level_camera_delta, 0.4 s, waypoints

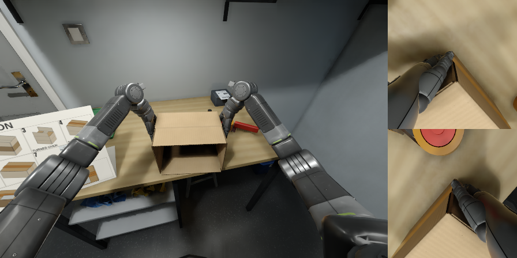R 63 423 497, -88 48 -4, 47 88 9, 29, tips 57 103 75, 26 142 98, 4 152 103, -17 144 99, -40 122 85. L -95 424 486, 88 46 10, 47 -88 -2, 30, tips 57 -103 75, 27 -144 97, 4 -153 102, -17 -145 98, -40 -123 85. Base. Head -15 38. Camera 557, 1 66 75, 100 -1 0

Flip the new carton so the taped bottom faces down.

R506504488532500504499t499501500i501501498m500502498r500501499l500500500 L496504488531500503499t498499500i500501500m500500500r500500500l500500500 B500500500 E500500
